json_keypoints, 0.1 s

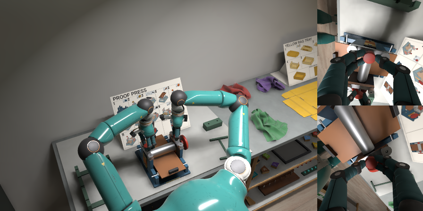R 426 -176 178, 1 0 -100, 82 -57 1, 19, tips 0 -18 144, 12 18 146, -12 18 146. L 452 -19 179, 0 1 -100, 100 5 0, 19, tips 0 18 144, 12 -18 146, -12 -18 146. Base. Camera -371 443 1177, 65 -42 -63, -54 -84 0
{"right": {"points": [424.7, -175.0, 298.4, 410.6, -164.5, 178.2, 442.3, -186.6, 178.7], "thumb": [0.0, -17.6, 144.3], "index": [11.5, 17.8, 145.9], "middle": [-11.5, 18.5, 146.1]}, "left": {"points": [451.3, -20.1, 298.7, 471.4, -18.1, 178.8, 432.2, -20.2, 178.6], "thumb": [0.0, 18.3, 144.4], "index": [11.5, -18.0, 145.8], "middle": [-11.5, -18.0, 146.3]}, "base": [0.0, 0.0, 0.000]}

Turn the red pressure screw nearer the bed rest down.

{"right": {"points": [425.4, -174.3, 298.7, 421.8, -164.1, 178.6, 432.1, -185.4, 178.8], "thumb": [0.0, 6.0, 133.1], "index": [11.5, -1.2, 137.9], "middle": [-11.5, -1.5, 138.1]}, "left": {"points": [450.5, -21.4, 299.7, 462.0, -26.5, 179.7, 440.3, -15.8, 179.6], "thumb": [0.0, -3.5, 134.4], "index": [11.5, -2.1, 139.8], "middle": [-11.5, 0.8, 139.2]}, "base": [0.1, 0.0, 0.000]}
